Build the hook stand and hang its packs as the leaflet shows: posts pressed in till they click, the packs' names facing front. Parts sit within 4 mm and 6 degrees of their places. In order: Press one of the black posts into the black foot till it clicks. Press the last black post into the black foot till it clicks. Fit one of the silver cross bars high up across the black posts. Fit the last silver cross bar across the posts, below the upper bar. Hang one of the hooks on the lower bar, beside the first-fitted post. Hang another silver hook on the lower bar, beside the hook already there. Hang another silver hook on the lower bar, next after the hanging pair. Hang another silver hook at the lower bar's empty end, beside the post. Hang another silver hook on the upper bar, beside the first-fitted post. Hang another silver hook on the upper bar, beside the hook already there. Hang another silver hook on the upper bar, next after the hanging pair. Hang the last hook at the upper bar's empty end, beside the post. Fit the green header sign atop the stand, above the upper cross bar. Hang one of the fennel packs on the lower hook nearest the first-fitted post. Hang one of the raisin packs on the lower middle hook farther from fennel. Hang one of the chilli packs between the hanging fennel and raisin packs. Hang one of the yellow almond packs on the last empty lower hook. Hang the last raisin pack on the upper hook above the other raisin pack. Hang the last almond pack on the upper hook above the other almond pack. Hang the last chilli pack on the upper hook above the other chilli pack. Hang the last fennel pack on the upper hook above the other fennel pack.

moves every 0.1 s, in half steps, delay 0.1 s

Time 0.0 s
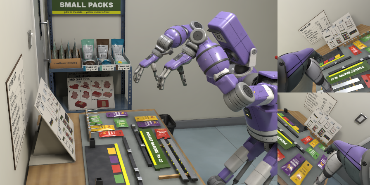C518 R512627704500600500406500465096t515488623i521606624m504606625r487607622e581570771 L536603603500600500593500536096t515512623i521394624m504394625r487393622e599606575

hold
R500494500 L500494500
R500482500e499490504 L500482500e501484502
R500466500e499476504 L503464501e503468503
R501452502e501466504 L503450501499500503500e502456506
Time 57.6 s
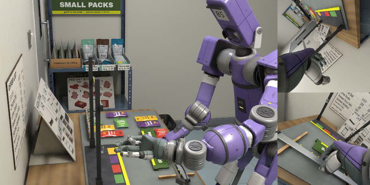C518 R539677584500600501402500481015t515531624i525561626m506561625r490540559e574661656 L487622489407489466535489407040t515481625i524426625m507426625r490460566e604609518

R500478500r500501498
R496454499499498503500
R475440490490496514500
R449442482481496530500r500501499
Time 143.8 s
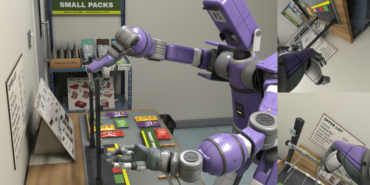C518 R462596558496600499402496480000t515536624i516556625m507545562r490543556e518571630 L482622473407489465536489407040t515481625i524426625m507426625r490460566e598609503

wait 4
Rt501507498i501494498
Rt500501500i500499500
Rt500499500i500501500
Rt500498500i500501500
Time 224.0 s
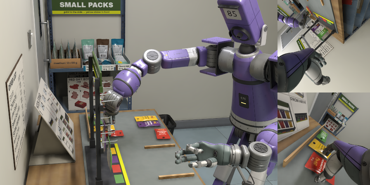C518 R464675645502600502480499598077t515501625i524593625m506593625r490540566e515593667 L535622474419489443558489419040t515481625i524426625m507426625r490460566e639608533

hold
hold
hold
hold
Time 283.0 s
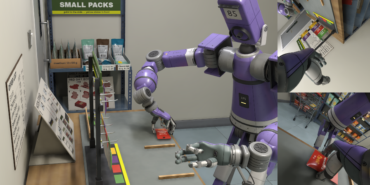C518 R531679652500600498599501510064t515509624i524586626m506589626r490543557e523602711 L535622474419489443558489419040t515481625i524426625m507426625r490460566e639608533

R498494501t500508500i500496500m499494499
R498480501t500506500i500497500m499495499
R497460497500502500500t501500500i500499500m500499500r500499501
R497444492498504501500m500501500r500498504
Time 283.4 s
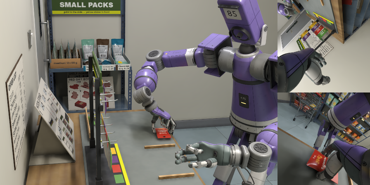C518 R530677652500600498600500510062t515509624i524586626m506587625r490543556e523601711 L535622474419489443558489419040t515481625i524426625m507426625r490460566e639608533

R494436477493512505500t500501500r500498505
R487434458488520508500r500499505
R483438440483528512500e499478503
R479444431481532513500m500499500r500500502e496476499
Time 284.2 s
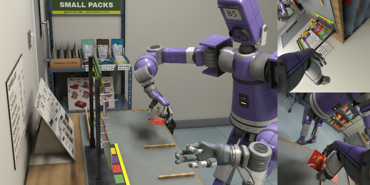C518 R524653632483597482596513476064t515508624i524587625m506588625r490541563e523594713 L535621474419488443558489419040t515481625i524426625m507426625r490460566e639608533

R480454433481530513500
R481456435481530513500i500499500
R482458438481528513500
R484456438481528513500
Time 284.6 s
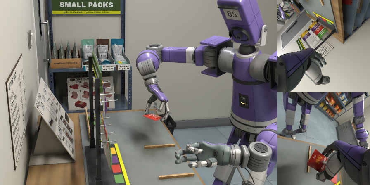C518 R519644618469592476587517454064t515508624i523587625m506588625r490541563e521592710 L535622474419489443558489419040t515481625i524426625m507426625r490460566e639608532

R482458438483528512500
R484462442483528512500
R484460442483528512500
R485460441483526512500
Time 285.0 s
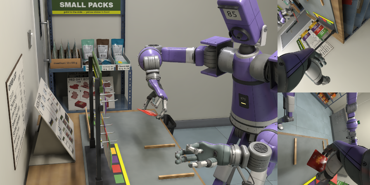C518 R514635605455585473574518435064t515508624i524587625m506588625r490541563e519591704 L535622474419489443558489419040t515481625i524426625m507426625r490460566e639609532

R485462441483526511500
R484462444483526512500e491488457
R484462442485526512500
R484462442485526512500
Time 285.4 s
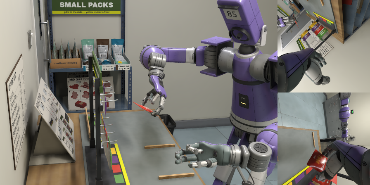C518 R510626593443578473558515420064t515508624i524587625m506588625r490541563e516590696 L535622474419489443558489419040t515481625i524426625m507426625r490460566e639608533

R484464442485526512500
R484462442483526512500
R484462442483526512500
R482464443483526512500
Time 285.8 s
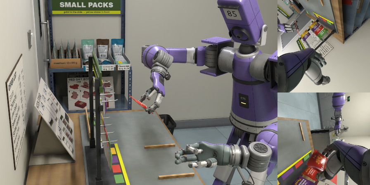C518 R506618580433570477541510409064t515508624i524587625m506588625r490541563e515589685 L535622474419489443558489419040t515481625i524426625m507426625r490460566e639608533

R475466443484524514500
R468472446486522515500
R457484458489516517500e504500458
R452496473492508518500e503504480
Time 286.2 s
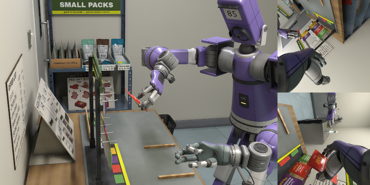C518 R501610569423561483524502403064t515508624i524587625m506588625r490541563e515589672 L535622474419489443558489419040t515481625i524426625m507426625r490460566e639608533

R457504486495504515500e501506496
R470506494497500510500
R484506497
hold
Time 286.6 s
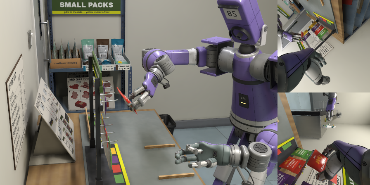C518 R492610565416553484519500402064t515508624i524587625m506588625r490541563e515590669 L534622474419489443558489419040t515481625i524426625m507426625r490460566e639608533

hold
hold
hold
R489504498498500507500
R477508495496502512500
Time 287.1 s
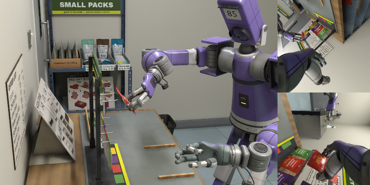C518 R491610564416551483520500402064t515508624i524587625m506588625r490541563e515590669 L535622474419489443558489419040t515481625i524426625m507426625r490460566e639608533

R470514494495502517500
R468516492495500523500
R463518492495500527500
R459516491492500531500
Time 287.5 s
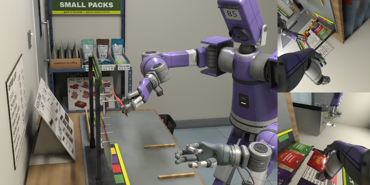C518 R484612563409539482519500402064t515508624i524587625m506588625r490541563e515593669 L535622474419489443558489419040t515481625i524426625m507426625r490460566e639608533

R461516491492500531500
R466516493494500530500
R475510494497500522500
R484508497498500513500
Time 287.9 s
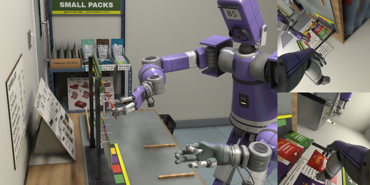C518 R476615562403518481519499402064t515508624i524587625m506588625r490541563e516600669 L535622474419489443558489419040t515481625i524426625m507426625r490460566e639608533

R491504499
hold
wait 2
Rt500501500
Rt501500500i501500500
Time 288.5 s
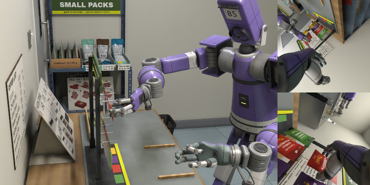C518 R475615561403514481519500402064t515508624i524587625m506588625r490541563e516602668 L535622474419489443558489419040t515481625i524426625m507426625r490460566e639608533

Rt500499500i500501500m500501500
Rt500498500i500502500m500502500
Rt500497500i500503500m500503500
Rt500494500i500505500m500505500r500500501
Rt500494500r500499502
Rm500502500
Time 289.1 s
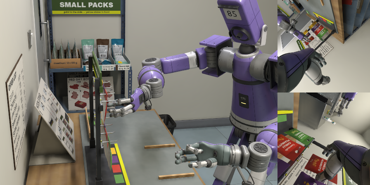C518 R475615561403514481519500402071t515505624i524590626m506591625r490541563e516602668 L535622474419489443558489419040t515481625i524426625m507426625r490460566e639608533

Rr500500502
Rr500500501
R518498504r500500501
R551494512
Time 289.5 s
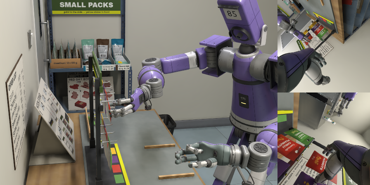C518 R475615561403514481519500402077t515500624i524593625m506593625r490540566e516602668 L535622474419489443558489419040t515481625i524426625m507426625r490460566e639608533

R575490531503498497500e496490525
R576488558510496488500e492474548
R553492587517496475500e490462574
R518504610523498464500e495454598
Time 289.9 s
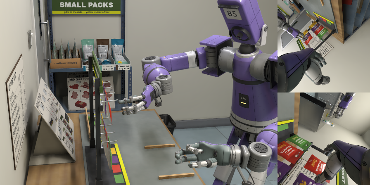C518 R488614567404518480520502402077t515500624i524593625m506593625r490540566e516600674 L535622474419489443558489419040t515481625i524426625m507426625r490460566e639608533

R494510619524500460500
R484512621522502460500
R480518622519504459500
R476522621515508459500
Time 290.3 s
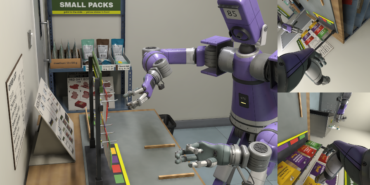C518 R489616591412545484523511403077t515500624i524593625m506593625r490540566e516592695 L535622474419489443558489419040t515481625i524426625m507426625r490460566e639608533

R472526616509514461500
R468530618506518464500
R463532617504522464500
R461534612501524466500
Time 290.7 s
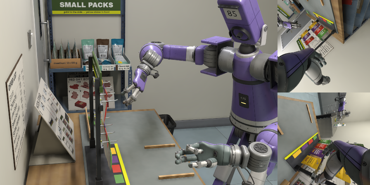C518 R485623617427568495518513402077t515500624i524593625m506593625r490540566e524589715 L535622474419489443558489419040t515481625i524426625m507426625r490460566e639608533

R459538610499528467500
R457542611496530470500
R454544610494534470500
R453546606494536472500
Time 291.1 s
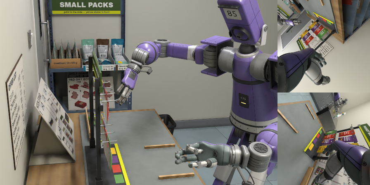C518 R477631641446584506502509400077t515500624i524593625m506593625r490540566e532588728 L535622474419489443558489419040t515481625i524426625m507426625r490460566e639608533

R452548602492538473500
R449550606491542474500
R448550604491544474500
R445554602489546474500
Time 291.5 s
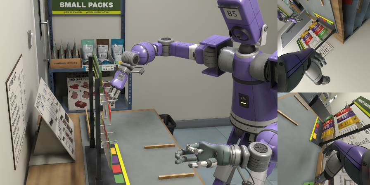C518 R468642663466593513476505403077t515500624i524593625m506593625r490540566e538587735 L535622474419489443558489419040t515481625i524426625m507426625r490460566e639608533

R444556599489546476500
R443558601489550476500
R443562597487550477500
R446566587488546479500
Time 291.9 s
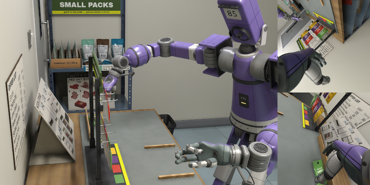C518 R458654685489599512445505417077t515500624i524593625m506593625r490540566e538588734 L535622474419489443558489419040t515481625i524426625m507426625r490460566e639608533

R460568565492536484500
R476570539497522491500
R491554516499510498500
R497526503
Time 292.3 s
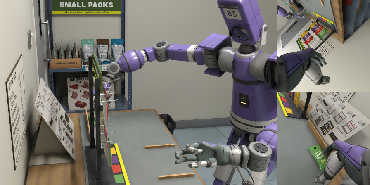C518 R450668699504600506426507433077t515500624i524593625m506593625r490540566e532593728 L535622474419489443558489419040t515481625i524426625m507426625r490460566e639608533

R500506500
hold
hold
hold
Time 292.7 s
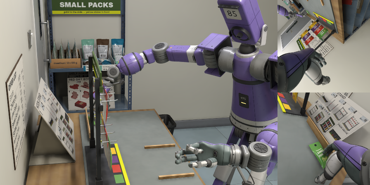C518 R450671700504600506425507434077t515500624i524593625m506593625r490540566e531594727 L535622474419489443558489419040t515481625i524426625m507426625r490460566e639608533

hold
hold
hold
hold
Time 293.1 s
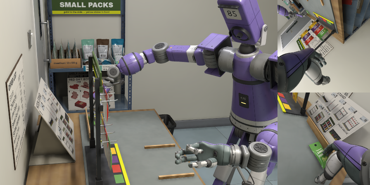C518 R450671700504600506425507434077t515500624i524593625m506593625r490540566e532594727 L535622474419489443558489419040t515481625i524426625m507426625r490460566e639608533

hold
hold
hold
R499508498
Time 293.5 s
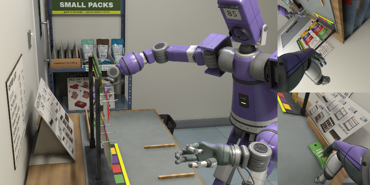C518 R450671700504600506425507434077t515500624i524593625m506593625r490540566e532594727 L535622474419489443558489419040t515481625i524426625m507426625r490460566e639608533

R501516497499500498500
R501518496
R503516497
R518512491502498499500
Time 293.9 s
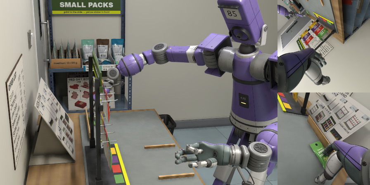C518 R450674699505600506425507434077t515500624i524593625m506593625r490540566e531595726 L535622474419489443558489419040t515481625i524426625m507426625r490460566e639608533

R535506485
R552506479
R558506477
R560504477
